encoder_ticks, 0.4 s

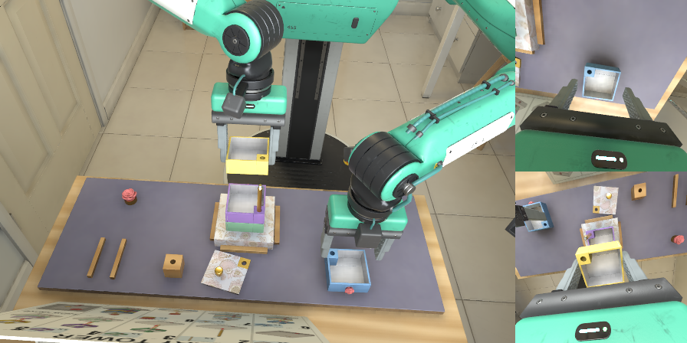R joints 116 33 -115 104 -79 72 64, 597 -137 949, 15 1 -99, 4 -100 0, 69. L joints 88 16 -95 70 90 -84 57, 695 51 838, 0 0 -100, -5 100 0, 82. Torso joints 539. Base. Camera 1078 -93 1432, -68 -4 -74, -9 100 3
3366,2424,741,3230,1146,2864,2772,69,3054,2230,964,2850,3075,1096,2700,82,539,0,0,2048

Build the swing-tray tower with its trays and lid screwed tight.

3350,2413,741,3194,1144,2862,2754,67,3055,2230,964,2850,3075,1096,2700,82,539,0,0,2048
